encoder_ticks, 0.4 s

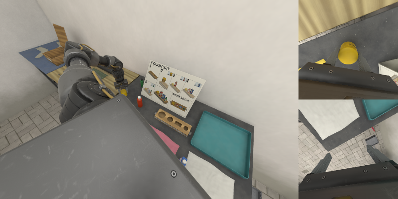R joints 107 51 -122 133 -69 -4 78, 384 -331 200, 0 0 -100, 100 0 0, 110. L joints 44 86 -80 81 -53 3 -20, 295 693 52, 0 0 -100, 96 -26 0, 53. Torso joints 845. Base. Camera 98 61 715, 39 49 -78, 79 -62 0
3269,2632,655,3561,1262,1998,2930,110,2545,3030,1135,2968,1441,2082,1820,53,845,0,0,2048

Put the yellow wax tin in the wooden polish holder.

3269,2631,655,3560,1263,1998,2930,110,2619,3015,1207,3083,1294,2010,1929,44,845,0,0,2048
